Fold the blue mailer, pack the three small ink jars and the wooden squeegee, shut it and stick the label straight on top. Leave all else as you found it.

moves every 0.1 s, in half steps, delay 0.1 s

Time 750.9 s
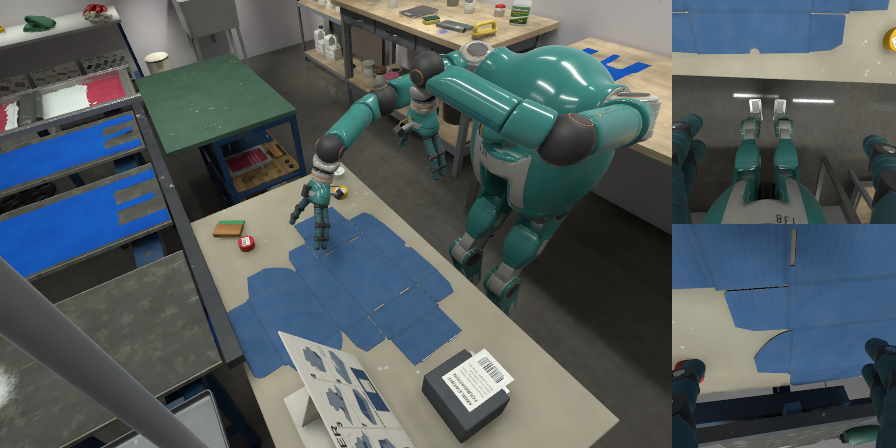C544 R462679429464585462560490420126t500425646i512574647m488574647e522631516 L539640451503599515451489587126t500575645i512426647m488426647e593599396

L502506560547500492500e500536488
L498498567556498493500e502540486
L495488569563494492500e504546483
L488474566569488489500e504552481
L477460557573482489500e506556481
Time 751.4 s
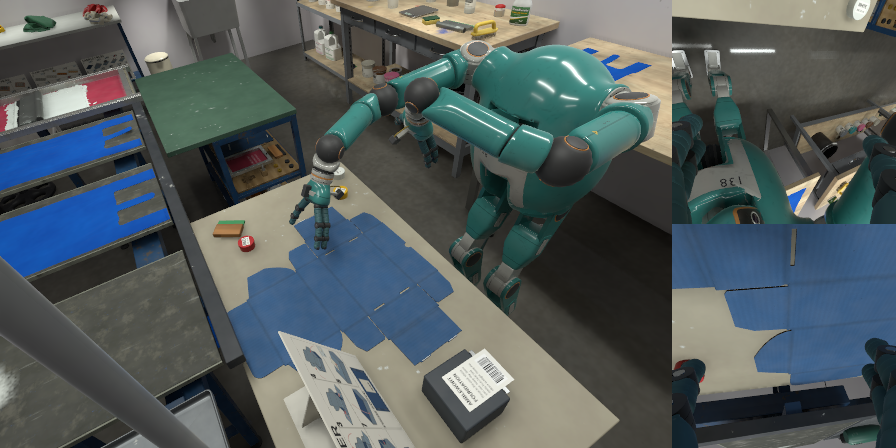C544 R462679429464585462560490420126t500425646i512574647m488574647e522631516 L538637472508574567445447565126t500575645i512426647m488426647e593611392

L465446545577476488500e510560483
L451434526581468486500e514562484
R500500500 L436432502582462482500e516568484
L418436470582454478500e518572484
L401448436579446472500e524574485
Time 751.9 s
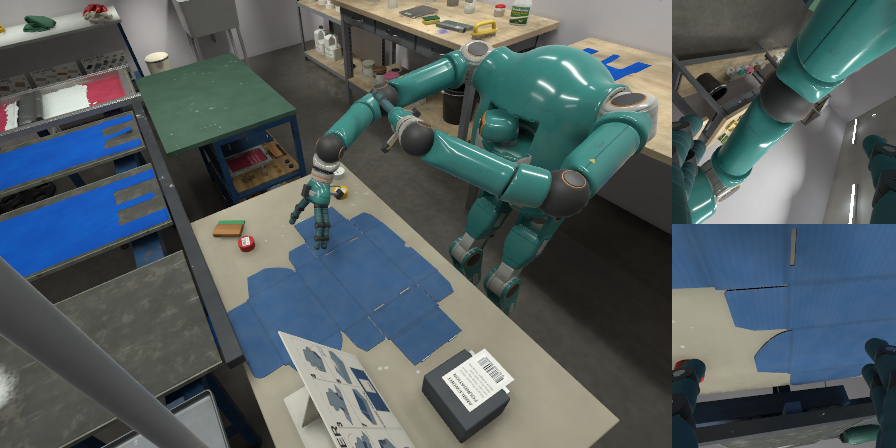C544 R462680429464585462560490420126t500425646i512574647m488574647e522631516 L522619477485508599426433494126t500575645i512426647m488426647e597628388

L391468403576440466500e529574486
L385500373574436460500e531576488
L386542347571434453500e535578492
L398582331566434445500e539574493
L418618327559438438500e540568495
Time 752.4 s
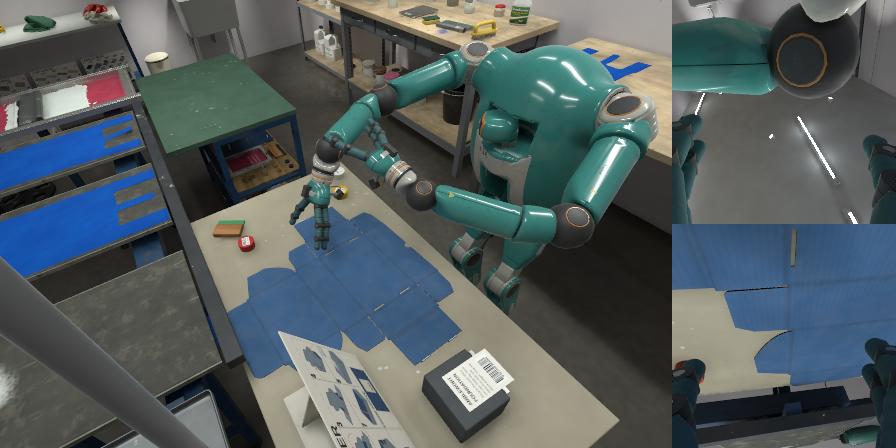C544 R462679429464585462560490420126t500425646i512574647m488574647e522631516 L494619445432469567434485426126t500575645i512426647m488426647e603644385

L437648339548442433500e536558497
L456656360538448433500
L472646387526456434500e514514498
L485626409512462438500e500492496
L493604426500470437500e487470496
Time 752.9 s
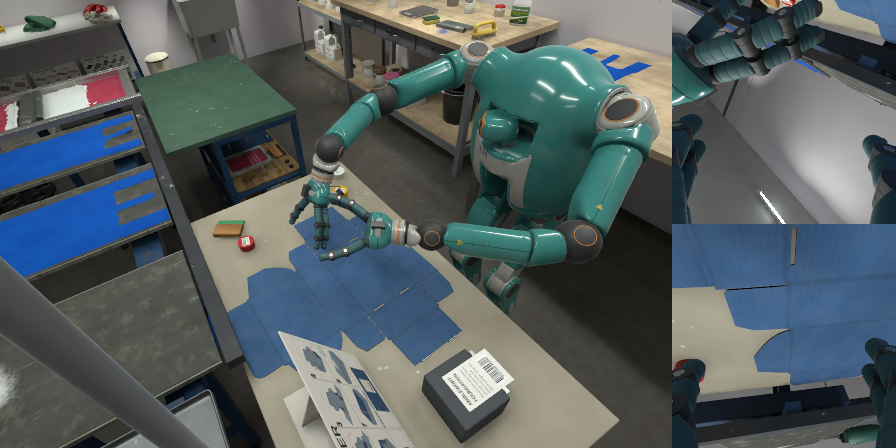C544 R462679429464585462560490420126t500425646i512574647m488574647e522631516 L480659405402506518486541410126t500575645i512426647m488426647e611655384

L500572434495476442500e479456495
L509552442491480447500e477446495
L519542445490482451500
L526526446490482453500
L532520452493484457500
